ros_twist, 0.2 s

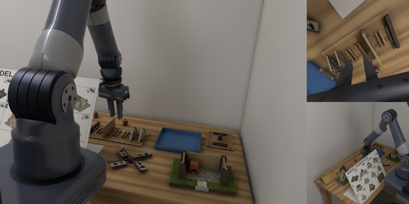R 492 39 919, 17 -4 -98, 20 98 -1, 26. Base. Camera -396 -392 1305, 90 29 -32, 32 -94 6

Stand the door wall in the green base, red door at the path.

twist: {linear: {x: 0.034, y: 0.108, z: -0.006}, angular: {x: 0.00, y: 0.00, z: 0.71}}
gripper: {position: 0.026}
cmd_vel: {linear: {x: 0.000, y: 0.000}, angular: {z: 0.00}}
